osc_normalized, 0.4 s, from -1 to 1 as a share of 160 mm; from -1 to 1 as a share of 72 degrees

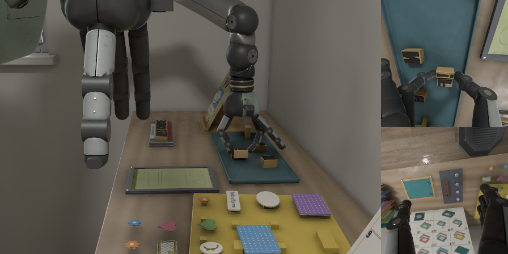R 366 -482 291, 0 0 -100, 0 100 0, 126, tips 0 -75 145, 23 74 147, 0 74 147, -23 74 147. L 579 205 47, 3 1 -100, -100 -3 -3, 32, tips 0 27 145, 23 -98 133, 0 -23 146, -23 -98 133. Base. Camera 434 -887 398, 1 96 -26, 100 -1 1

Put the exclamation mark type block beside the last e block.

[0.000, 0.000, 0.000, 0.000, 0.000, 0.000, -1.00, 0.000, 0.000, 0.000, 0.000, 0.000, 0.000, 0.000, 0.000, 0.000, 0.000, 0.000, 0.000, -0.001, -0.001, 0.145, 0.000, 0.000, 0.000, 0.72, 0.000, 0.000, 0.000, 0.000, 0.023, 0.020, 0.000, 0.000, 0.000, 0.000, 0.035, 0.029, 0.000, 0.000, 0.000]
